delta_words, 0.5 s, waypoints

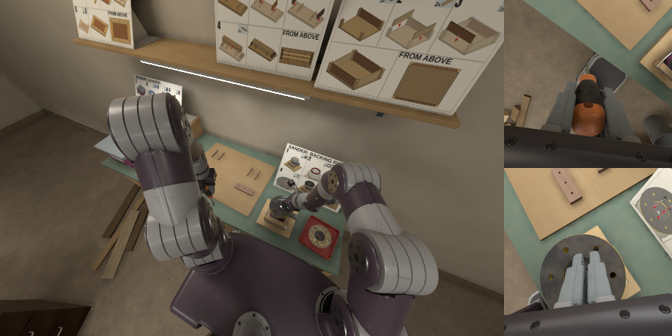R 156 779 385, -37 83 43, 77 1 64, 8. L -184 609 350, 0 100 1, 100 0 -1, 33. Base. Camera 973, 0 80 61, 100 0 0

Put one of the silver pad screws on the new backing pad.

R down 5 close 3 L right 0 tipaway 0 close 32 B500500500
